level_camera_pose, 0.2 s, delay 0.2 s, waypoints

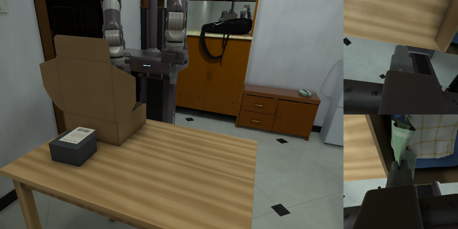R -207 326 945, 9 100 -2, -93 9 35, 2. L 16 255 916, 0 100 0, -93 0 36, 0. Base. Camera 510, 2 41 91, 100 -4 0
R448582486509600498407509535002 L504564479500600500407500536000 B500500500

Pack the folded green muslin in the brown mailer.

R443589488514599496407514535001 L504564479499600500407499536000
